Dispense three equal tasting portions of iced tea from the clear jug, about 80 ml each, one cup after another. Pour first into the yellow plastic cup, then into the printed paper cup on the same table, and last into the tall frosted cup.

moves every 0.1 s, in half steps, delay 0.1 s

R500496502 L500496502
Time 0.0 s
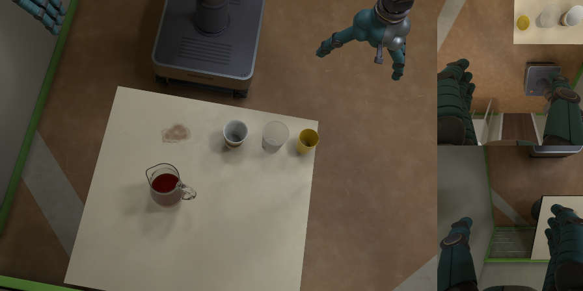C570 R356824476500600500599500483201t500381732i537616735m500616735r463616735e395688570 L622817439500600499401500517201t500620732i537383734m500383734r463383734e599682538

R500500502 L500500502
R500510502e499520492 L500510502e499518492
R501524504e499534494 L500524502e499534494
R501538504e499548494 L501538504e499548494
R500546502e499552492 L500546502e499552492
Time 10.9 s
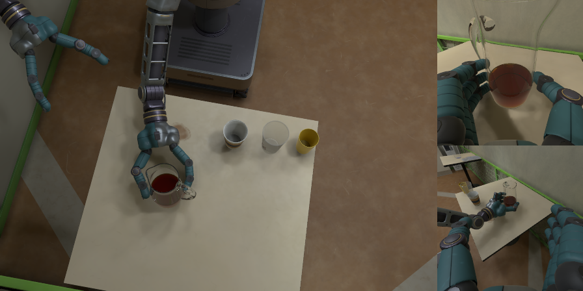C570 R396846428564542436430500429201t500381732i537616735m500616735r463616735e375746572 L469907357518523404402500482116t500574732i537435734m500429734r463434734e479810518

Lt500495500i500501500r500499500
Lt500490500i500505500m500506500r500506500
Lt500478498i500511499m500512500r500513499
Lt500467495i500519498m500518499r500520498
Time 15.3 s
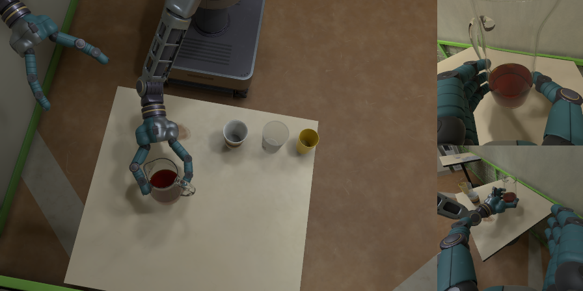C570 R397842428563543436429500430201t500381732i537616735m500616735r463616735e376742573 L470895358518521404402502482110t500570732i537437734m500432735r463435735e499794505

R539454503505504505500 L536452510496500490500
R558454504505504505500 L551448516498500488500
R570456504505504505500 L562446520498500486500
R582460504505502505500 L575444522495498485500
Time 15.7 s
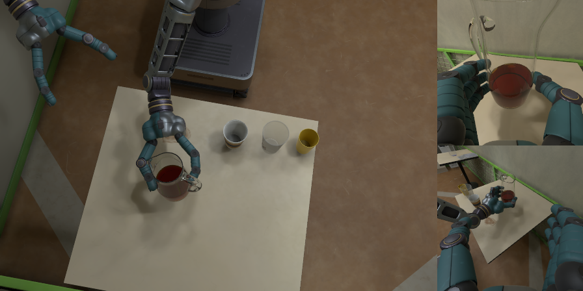C570 R407834429560547435427500432201t500381732i537616735m500616735r463616735e383732576 L479886361518518403402509483110t500570732i537437734m500432735r463435735e502783505

R590466503505502505500 L583446522495496485500
R594470502503502506500 L587448524495496485500
R596474504503502504500 L591450523495496485500
R596476506505502503500 L592452525495496485500e515468504
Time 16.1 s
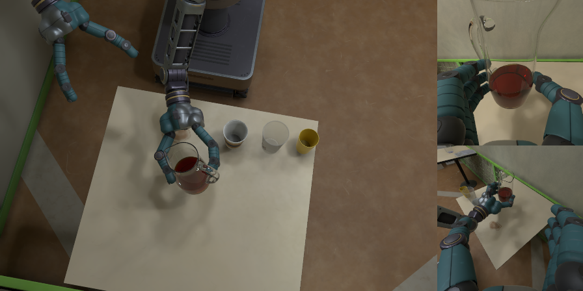C570 R424829428557551435425499434201t500381732i537616735m500616735r463616735e390725579 L494878365520514403403518483110t500570732i537437734m500432735r463435735e505775506

R598480505505502503500 L593454525497496484500e515470504
R600482505505502503500 L592456527497496484500e517470503
R602486505503502504500 L594456527497496484500e518474501
R602488505503502504500 L594460527497496484500
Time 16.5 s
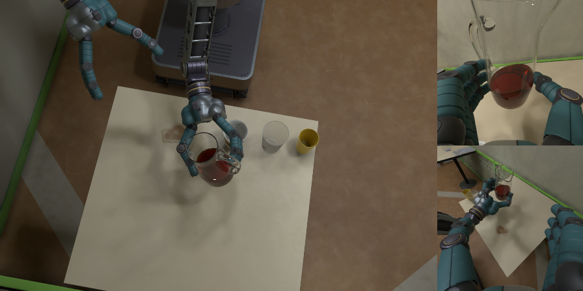C570 R446826429554554436423500436201t500381732i537616735m500616735r463616735e398717580 L515869370521509403406529482110t500571732i537437735m500433735r463436735e511763507

R600492505503502504500 L596462526497494484500
R602492505503500504500 L596466526497494484500
R602494505505500503500 L598466526497496484500
R602494505504502501500 L600468526497496484500
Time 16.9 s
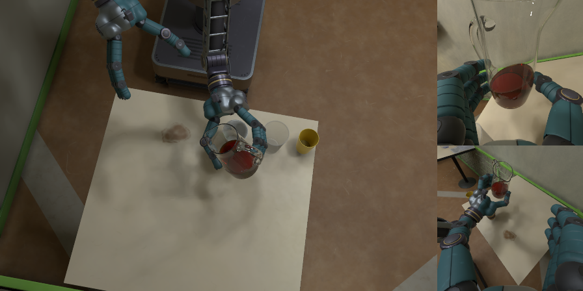C570 R467826429552557436422500437201t500381732i537616735m500616735r463616735e405714577 L534863375523506403410540481110t500571732i537438735m500433735r463436735e517757508

R602496505502502502500 L600468526499496484500e522490496
R603498507503502504500 L598470528499496484500e520494497
R604498504503502504500 L596472528500496486500e521496494
R604502505503502504500 L598476528500494486500
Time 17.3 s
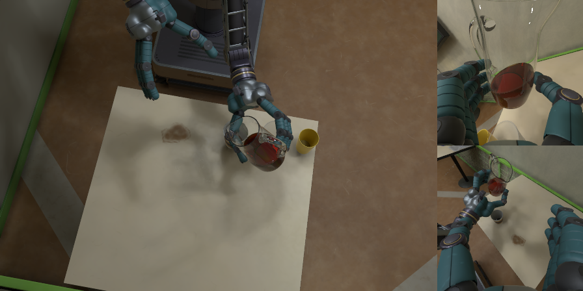C570 R489826429549560437421500439201t500381732i537616735m500616735r463616735e412712573 L554859381524503403415550481110t500571732i537438735m500433735r463436735e523753508

R604504504502502502500 L598476526499496484500
R602504505502502502500 L596480528499496484500
R602504505503502504500 L598484528499496484500
R604506504503502504500 L596486528502496486500i500517498m500516498r500518497e524512488
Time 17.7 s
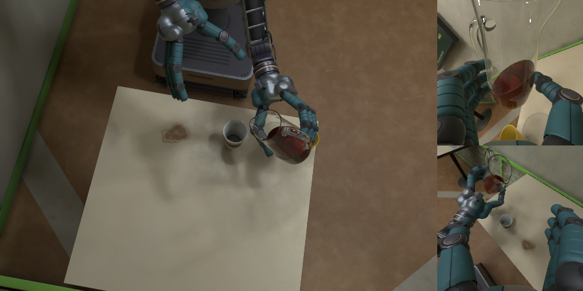C570 R508828429547562437420500440201t500381732i537616735m500616735r463616735e420712567 L572857385525502403421558481110t500572732i537438735m500434735r463437735e528751507

R602508505503502504500 L598486528502494486500
R603512507502502502500 L594490529501496484500
R602510505502502502500 L594494529501496484500
R600516505503504504500 L594502529501496484500e527532477
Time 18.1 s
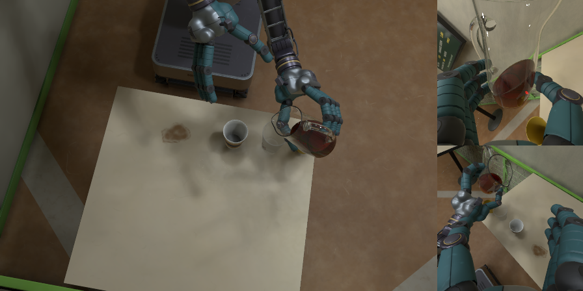C570 R532831429545565438419500441201t500381732i537616735m500616735r463616735e441710559 L595856391526500404430568481110t500572732i537439735m500434735r463437735e537753503

R598516506503504504500 L590504527502496486500e523538478
R592516506503502504500 L584508526502494486500
R580516505503502504500 L577510525502494487500
R576514503502504502500 L568514521502496487500
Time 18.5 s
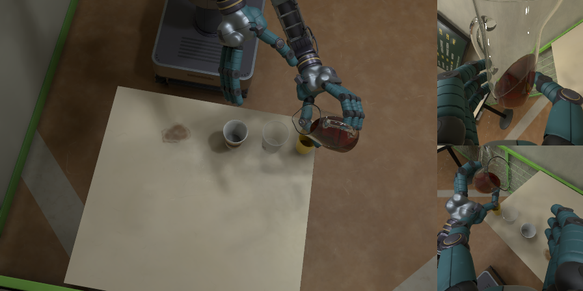C570 R552836430542568440418500443201t500381732i537616735m500616735r463616735e465709557 L613860396528499404437576481110t500572732i537439735m500434734r463437734e542760499

R572522504503504504500 L569524523504494487500e553536479
R576526503503504504500 L567534523504494487500e574536479
R578528503503504504500e629526506 L569546523504496487500e598538479
R567534503503506506500e625532507 L565556521504498489500e609546483
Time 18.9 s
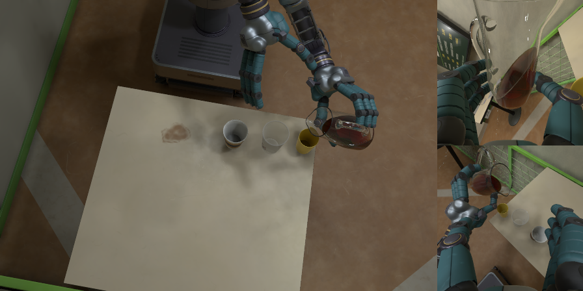C570 R566841430540570441417501444201t500381732i537616735m500616735r463616735e484710559 L626867400531499405445582482110t500573732i537439735m500434734r463437734e551766496

R555536503503504504500e609536506 L552564518505498491500t500463495i500517498m500516499e599554485
R541534503503504504500e594538506 L537568514505498491500e579560488
R525530504e569534500 L522564510505498493500e553562489
R515524504500504502500e550528497 L514558508e552552493
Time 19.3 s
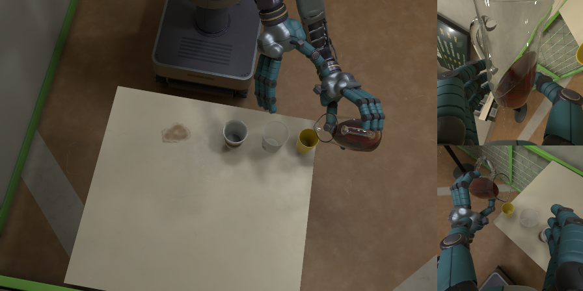C570 R578851430536573442415500447201t500381732i537616735m500616735r463616735e510718562 L637885402532499405453587483110t500573732i537440735m500435734r463438734e572780492

R507520503500502502500e535524492 L505542505504500497500e548540498
R502514502500502502500e527522493 L505534505
R501510504e519518491 L501520504
R497504505500502500500e515514493 L496510503502500502500
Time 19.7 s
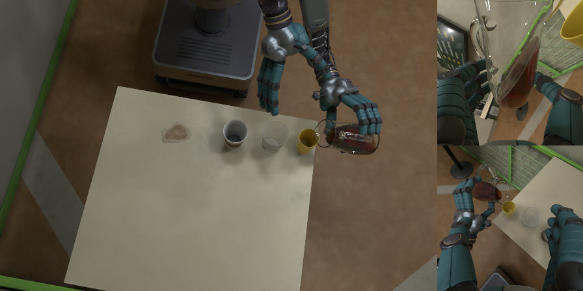C570 R580855430535574442414500448201t500381732i537616735m500616735r463616735e514720562 L639895403533499405455588484110t500573732i537440735m500435734r463438734e579788491

R497500505e511510494 L496498503
Re511510494
hold
hold
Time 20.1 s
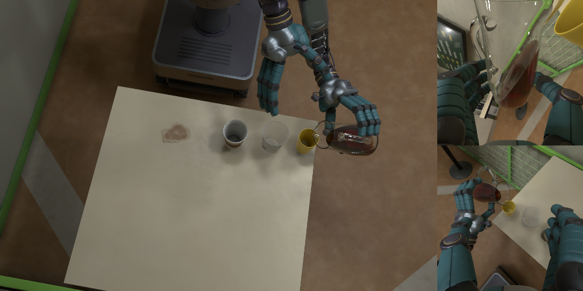C570 R580855430534574442414500449201t500381732i537616735m500616735r463616735e515721562 L639896403533500406456588484110t500573732i537440735m500435734r463438734e578789491

hold
hold
hold
R493494505 L494488501
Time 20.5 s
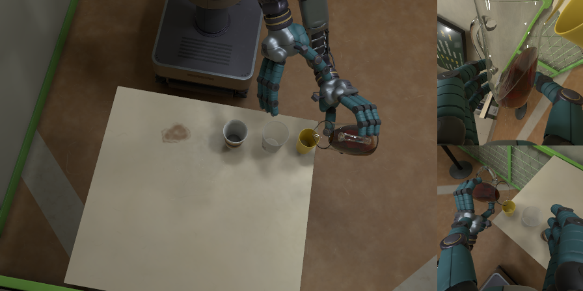C570 R580855430534574442414500449201t500381732i537616735m500616735r463616735e515721562 L639896403533500406455588485110t500573732i537440735m500435734r463438734e578788491

R491496506 L494488501498500502500
hold
R496496503 L498490502
hold
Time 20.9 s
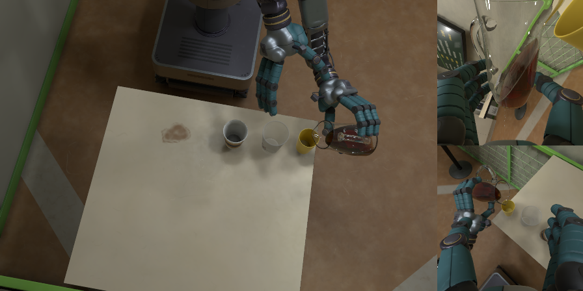C570 R579856430534574442414500449201t500381732i537616735m500616735r463616735e513720561 L638896403533500406455588484110t500573732i537440735m500435734r463438734e578788491

hold
hold
hold
hold
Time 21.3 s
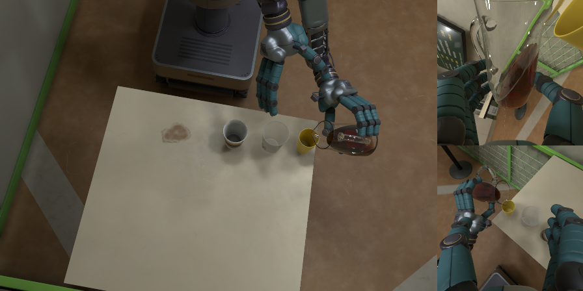C570 R579855430534574442414500449201t500381732i537616735m500616735r463616735e513720561 L638896403533500406455588484110t500573732i537440735m500435734r463438734e578788491

hold
hold
hold
hold
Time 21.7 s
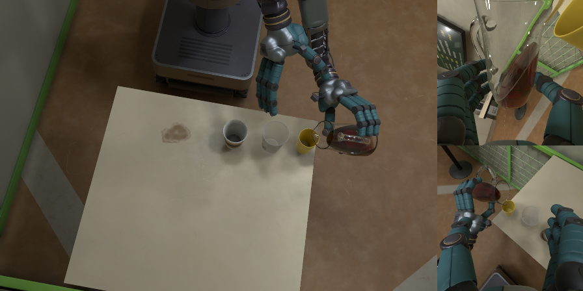C570 R579855430534574442414500449201t500381732i537616735m500616735r463616735e513720561 L638896403533500406455588484110t500573732i537440735m500435734r463438734e578788491

hold
hold
hold
hold
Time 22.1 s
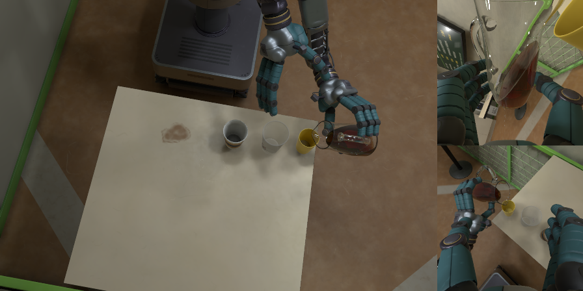C570 R579855430534574442414500449201t500381732i537616735m500616735r463616735e513720561 L638896403533500406455588484110t500573732i537440735m500435734r463438734e578788491

hold
hold
hold
hold
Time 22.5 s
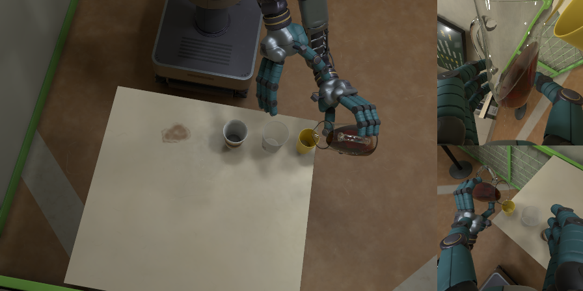C570 R579855430534574442414500449201t500381732i537616735m500616735r463616735e513720561 L638896403533500406455588484110t500573732i537440735m500435734r463438734e578788491

hold
hold
hold
hold
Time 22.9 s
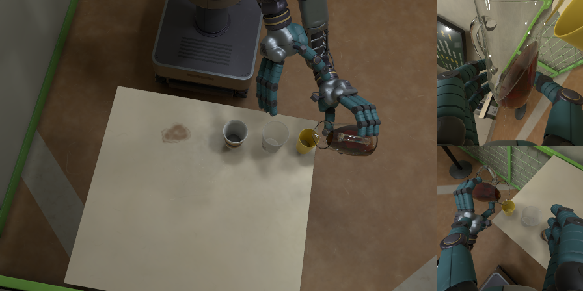C570 R579855430534574442414500449201t500381732i537616735m500616735r463616735e513720561 L638896403533500406455588484110t500573732i537440735m500435734r463438734e578788491

hold
hold
hold
L499488504500500498500
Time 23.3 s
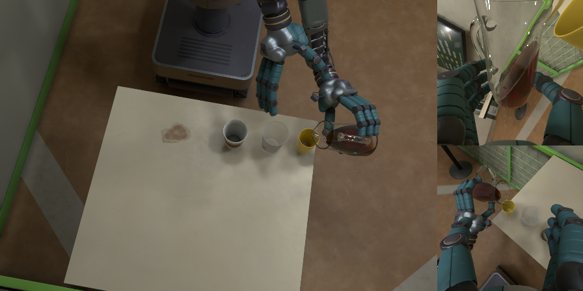C570 R579855430534574442414500449201t500381732i537616735m500616735r463616735e513720561 L638896403533500406455588484110t500573732i537440735m500435734r463438734e578788491

L501488504499500496500
L505486505499500494500
L507484505499500492500
L507482505500500490500
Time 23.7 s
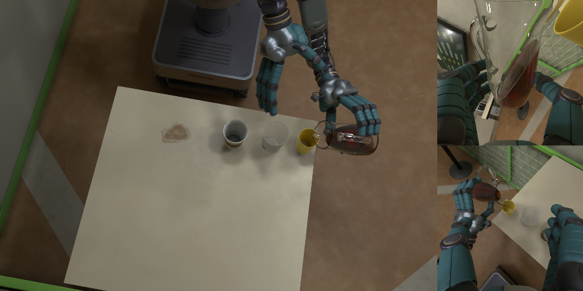C570 R579855430534574442414500449201t500381732i537616735m500616735r463616735e513720561 L639895403533499406459590484110t500573732i537440735m500435734r463438734e578789491

L503480506500500490500
L503480506501500492500
L503480506499500494500
L501482504499500496500
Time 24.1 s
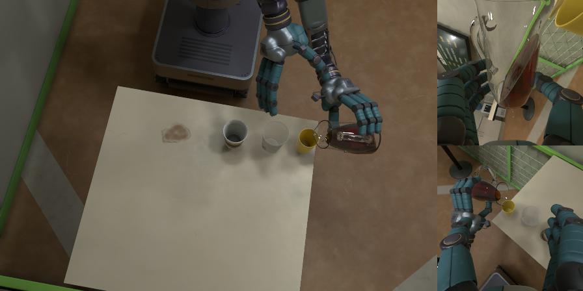C570 R579855430534574442414500449201t500381732i537616735m500616735r463616735e513720561 L640893404532497405466593486110t500573732i537440735m500435734r463438734e577789490

L498484502499500496500
L498484502499500496500
L500482502497498496500
L500482502
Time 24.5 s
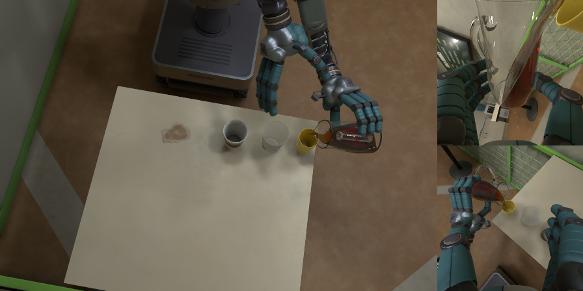C570 R579855430534574442414500449201t500381732i537616735m500616735r463616735e513720561 L641892404532496405469594485110t500573732i537440735m500435734r463438734e576789490

L496484503500500498500
L496486503
L498486502500500498500
hold
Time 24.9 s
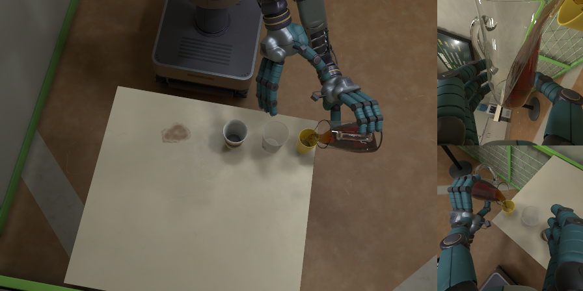C570 R579855430534574442414500449201t500381732i537616735m500616735r463616735e513720561 L640891404532496405471595486110t500573732i537440735m500435734r463438734e575789490

L498488502
hold
hold
L498488502
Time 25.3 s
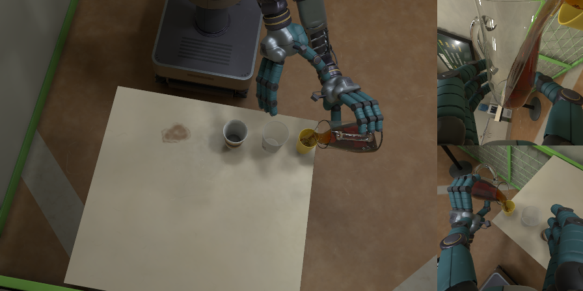C570 R579855430534574442414500449201t500381732i537616735m500616735r463616735e513720561 L640891404532495406472595486110t500573732i537440735m500435734r463438734e575789490

hold
hold
hold
hold
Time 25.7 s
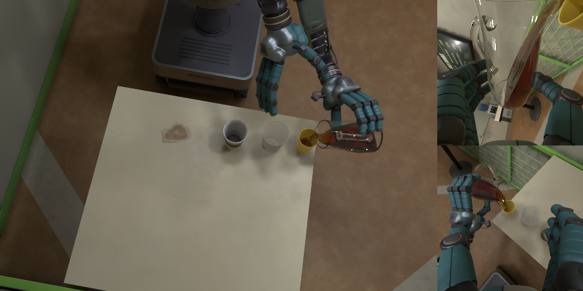C570 R579855430534574442414500449201t500381732i537616735m500616735r463616735e513720561 L641890404532495406472595486110t500573732i537440735m500435734r463438734e575789490

hold
hold
hold
hold
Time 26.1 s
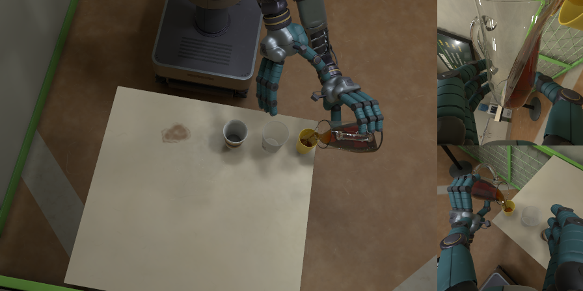C570 R579855430534574442414500449201t500381732i537616735m500616735r463616735e513720561 L641890404532495406472595486110t500573732i537440735m500435734r463438734e575789490

hold
hold
hold
hold
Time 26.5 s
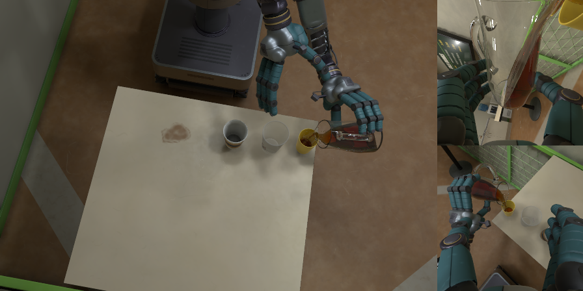C570 R579855430534574442414500449201t500381732i537616735m500616735r463616735e513720561 L641890404532495406472595486110t500573732i537440735m500435734r463438734e575789490

hold
hold
hold
hold
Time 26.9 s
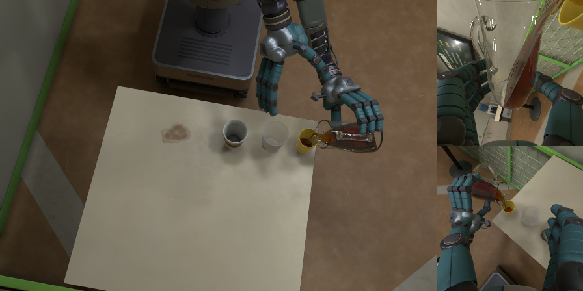C570 R579855430534574442414500449201t500381732i537616735m500616735r463616735e513720561 L641890404532495406472595486110t500573732i537440735m500435734r463438734e575789490

hold
hold
hold
hold
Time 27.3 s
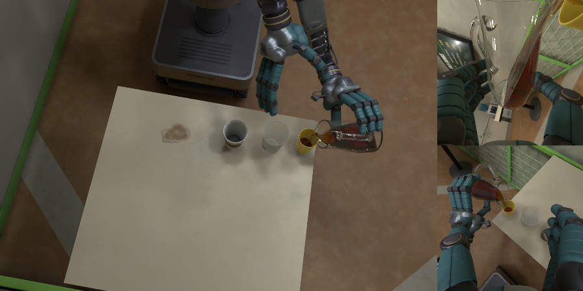C570 R579855430534574442414500449201t500381732i537616735m500616735r463616735e513720561 L641890404532495406472595486110t500573732i537440735m500435734r463438734e575789490

hold
hold
hold
hold
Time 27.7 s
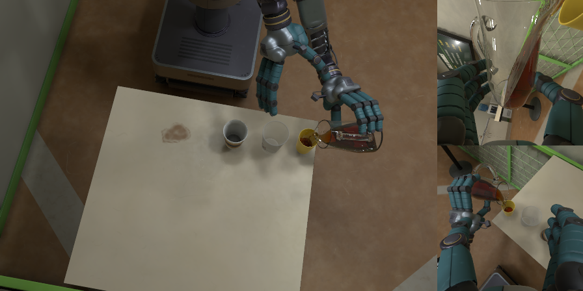C570 R579855430534574442414500449201t500381732i537616735m500616735r463616735e513720561 L641890404532495406472595486110t500573732i537440735m500435734r463438734e575789490

hold
hold
hold
hold
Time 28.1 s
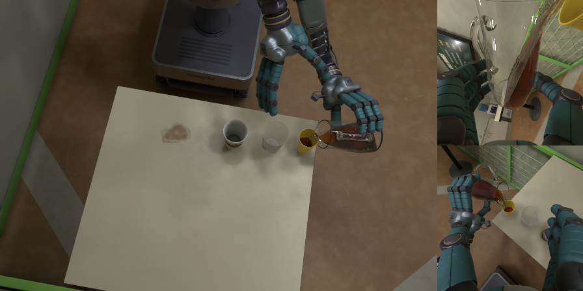C570 R579855430534574442414500449201t500381732i537616735m500616735r463616735e513720561 L641890404532495406472595486110t500573732i537440735m500435734r463438734e575789490

hold
hold
hold
hold
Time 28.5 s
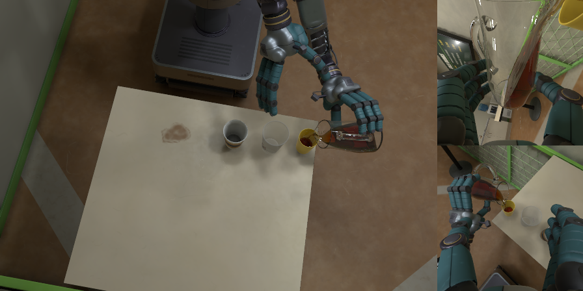C570 R579855430534574442414500449201t500381732i537616735m500616735r463616735e513720561 L641890404532495406472595486110t500573732i537440735m500435734r463438734e575789490

hold
hold
hold
hold
